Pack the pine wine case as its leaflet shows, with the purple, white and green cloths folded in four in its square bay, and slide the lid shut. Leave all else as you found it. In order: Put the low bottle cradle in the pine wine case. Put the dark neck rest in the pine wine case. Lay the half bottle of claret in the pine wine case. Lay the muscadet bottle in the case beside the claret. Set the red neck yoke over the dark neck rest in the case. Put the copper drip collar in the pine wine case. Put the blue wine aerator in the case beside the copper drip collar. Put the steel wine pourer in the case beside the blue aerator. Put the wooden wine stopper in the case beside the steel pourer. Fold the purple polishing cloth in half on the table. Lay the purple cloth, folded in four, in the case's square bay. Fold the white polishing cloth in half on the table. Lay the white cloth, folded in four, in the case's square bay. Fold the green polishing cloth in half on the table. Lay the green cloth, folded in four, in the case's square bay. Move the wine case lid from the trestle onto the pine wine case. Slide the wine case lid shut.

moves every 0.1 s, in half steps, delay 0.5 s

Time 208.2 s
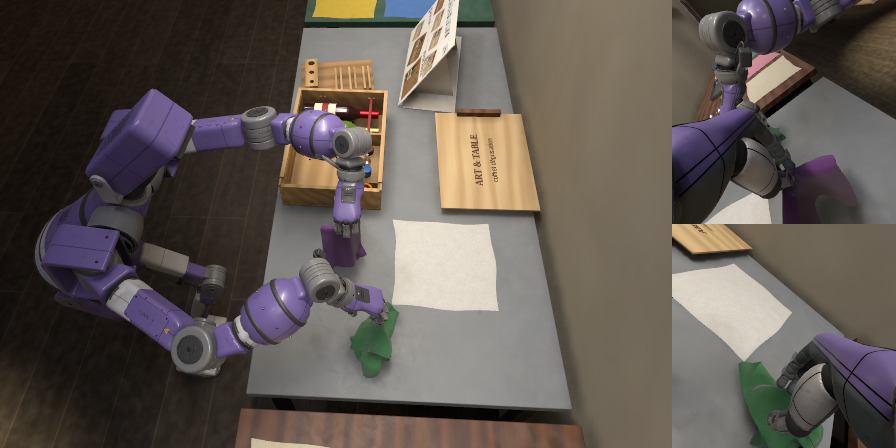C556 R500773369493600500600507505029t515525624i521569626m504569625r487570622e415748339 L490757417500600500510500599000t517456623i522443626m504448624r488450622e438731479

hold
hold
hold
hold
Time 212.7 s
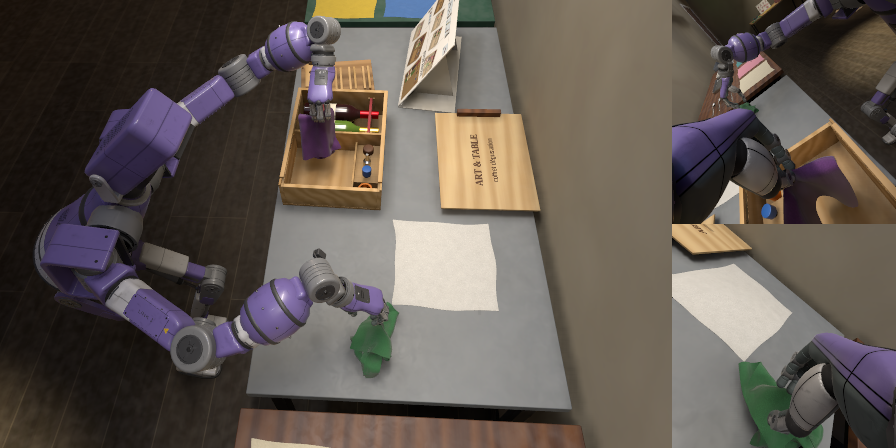C556 R500774369493600500600507505029t515525624i521569626m504569625r487570622e414748339 L474748506500600500510500599000t517456623i522443626m504448624r488450622e416734534

hold
L500500500
hold
hold
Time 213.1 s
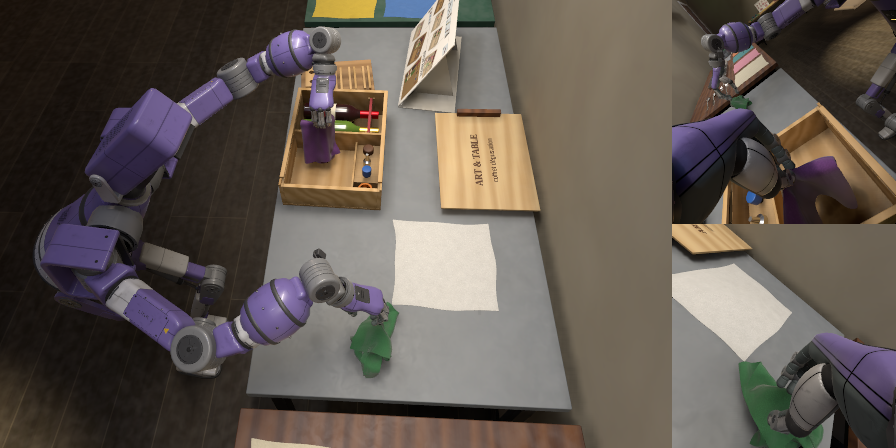C556 R500774369493600500600507505029t515525624i521569626m504569625r487570622e414748339 L474756508500600500510500599000t517456623i522443626m504448624r488450622e414738537

hold
hold
hold
hold
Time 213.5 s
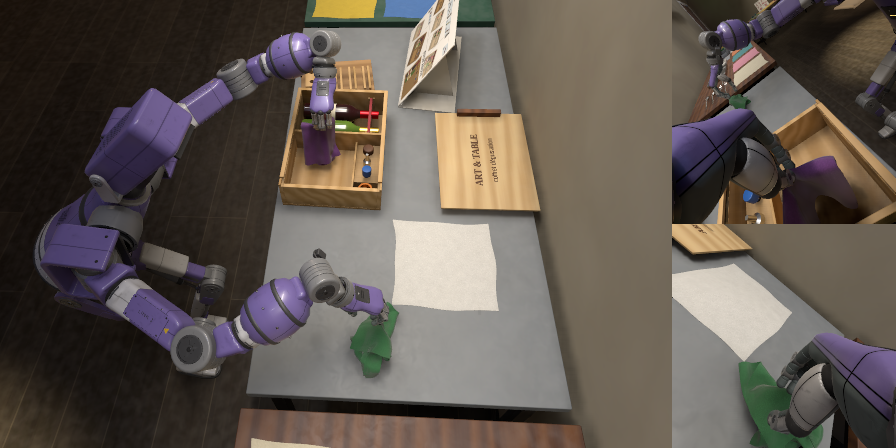C556 R500773369493600500600507505029t515525624i521569626m504569625r487570622e414748339 L474757509500600500510500599000t517456623i522443626m504448624r488450622e414738537

hold
hold
hold
hold
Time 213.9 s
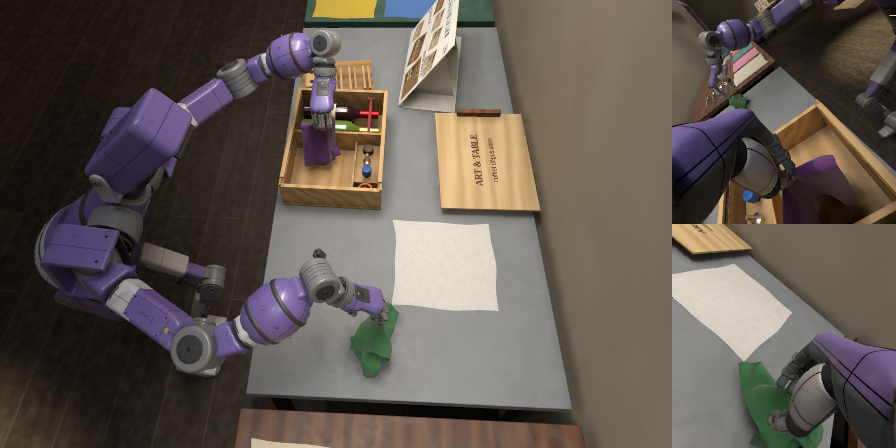C556 R500773369493600500600507505029t515525624i521569626m504569625r487570622e415748339 L474757509500600500510500599000t517456623i522443626m504448624r488450622e414738537

hold
hold
hold
hold
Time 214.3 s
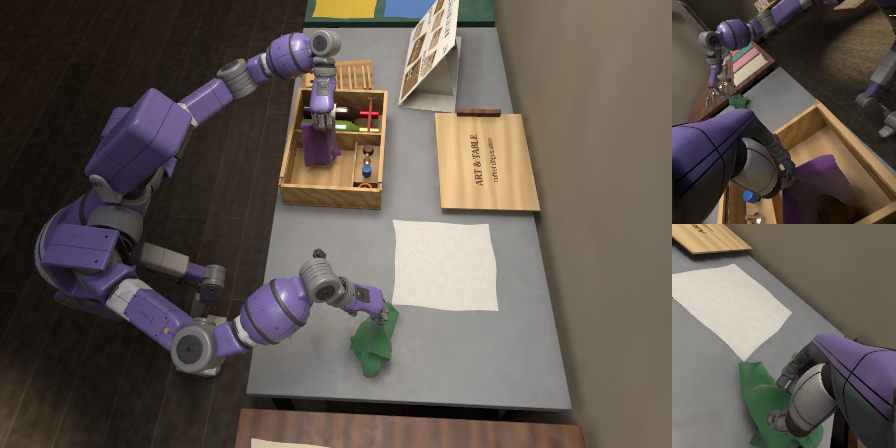C556 R500773369493600500600507505029t515525624i521569626m504569625r487570622e415748339 L474757509500600500510500599000t517456623i522443626m504448624r488450622e414738537

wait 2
L500494500
L499486503502500499500
L501476504503500501500
L502468506504500499500
L501460509504500499500
Re499500498 L501454512506500498500e507464488
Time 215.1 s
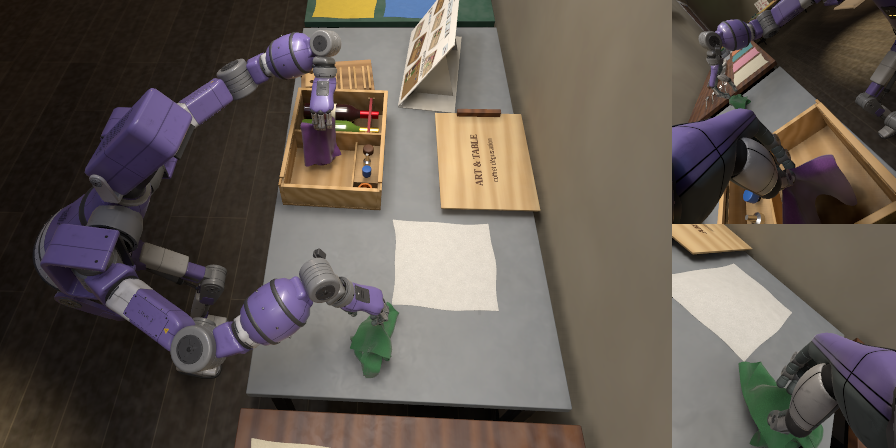C556 R500773369493600500600507505029t515525624i521569626m504569625r487570622e415748339 L474757509500600500510500599000t517456623i522443626m504448624r488450622e414738537

L501456516507500500500e506452487
L502460525507500500500e497448488
L505470533507500500500e496448486
L505480540509500499500e496450486
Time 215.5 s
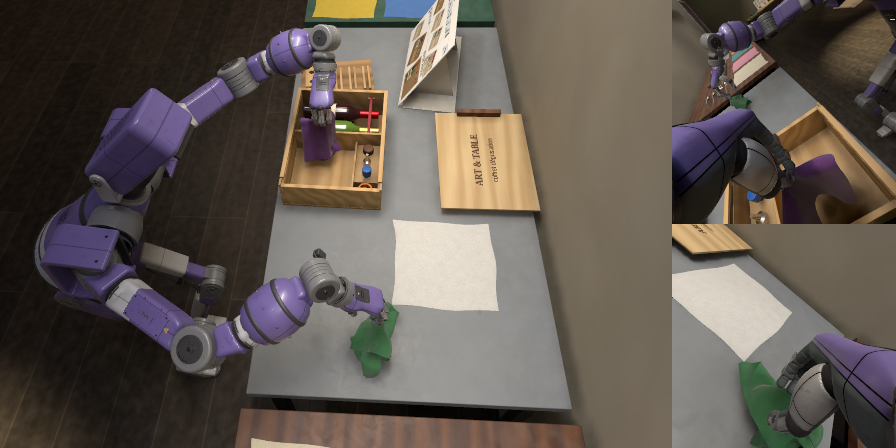C556 R500774369493600500600507505029t515525624i521569626m504569625r487570622e415748339 L474752510500600502510498599000t517456623i522443626m504448624r488450622e416735535

L504488545509500499500e496456486
L505494547506500498500e498460482
L505496544506500498500e506464477
L504498543507500500500e511466466
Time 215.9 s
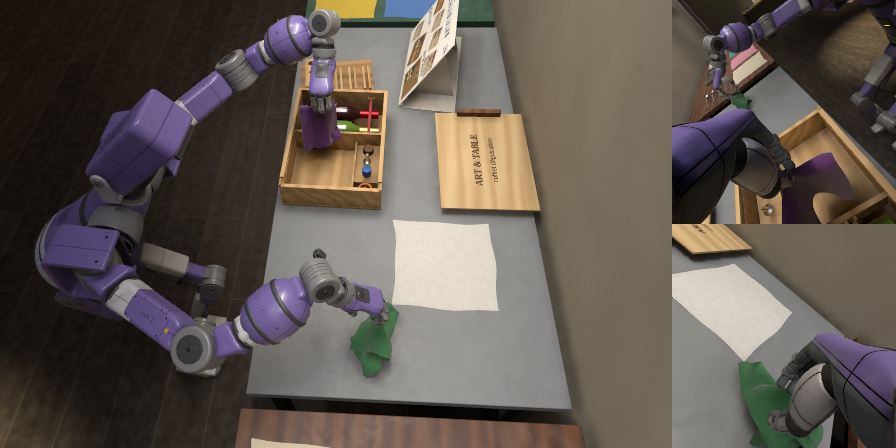C556 R500773369493600500600507505029t515525624i521569626m504569625r487570622e415748339 L475742515500600508510492599000t517456623i522443626m504448624r488450622e416724532

L502504539507500500500e512478471
L503514537509500499500e507498486
L503530522510500501500e493508514
L502542499509498499500e474514544
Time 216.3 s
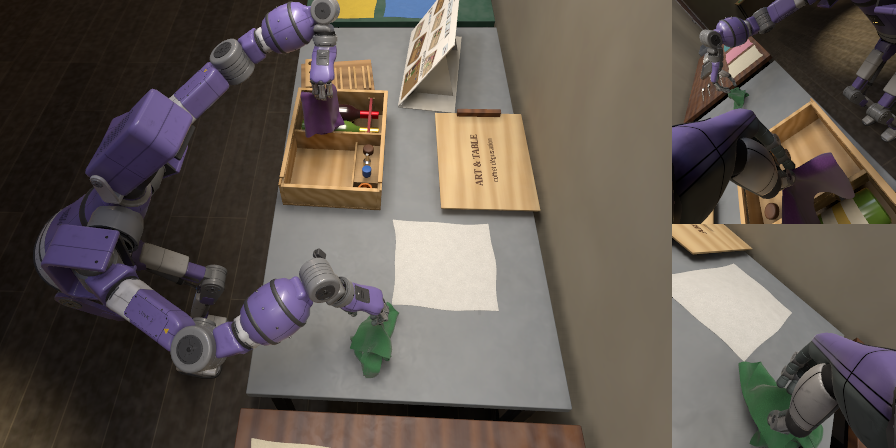C556 R500773369493600500600507505029t515525624i521569626m504569625r487570622e415748339 L476740524501599512510488599000t517456623i522443626m504448624r488450622e416715528

L498546487506500498500
L498546482506500498500
L498542475504500499500
L496540472504500499500e482520527
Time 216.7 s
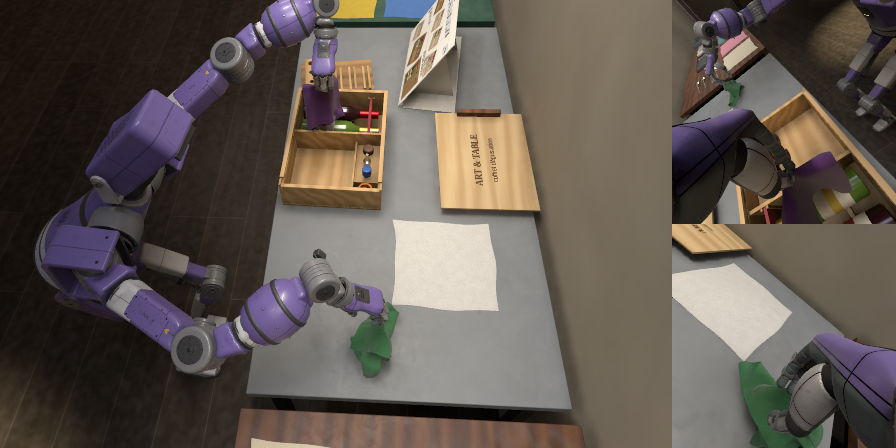C556 R500773369493600500600507505029t515525624i521569626m504569625r487570622e415748339 L476742533502598518510482598000t517456623i522443626m504448624r488450622e417713525

L496538469
L496534464502500499500
L496532462
L496530462503500501500e497520509
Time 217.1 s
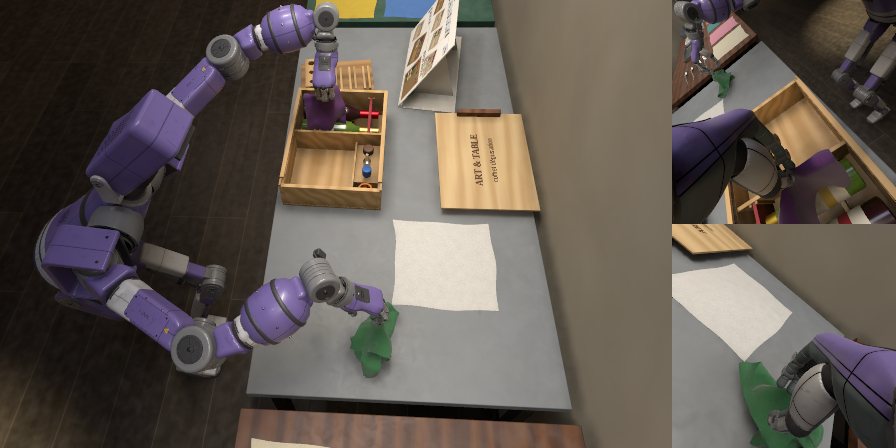C556 R500773369493600500600507505029t515525624i521569626m504569625r487570622e415748339 L476752530502597523510477597000t517456623i522443626m504448624r488450622e412716534

L496528462
L496530462
L496528462
L495528460500500500500
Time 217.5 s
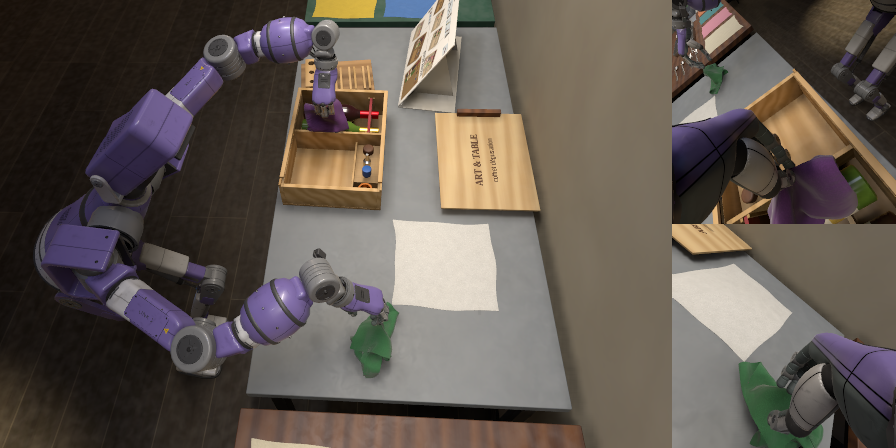C556 R500773369493600500600507505029t515525624i521569626m504569625r487570622e415748339 L475760523503597525510475596000t517456623i522443626m504448624r488450622e409720537

L495528460
L496530462
L497526466
L497522471497500499500
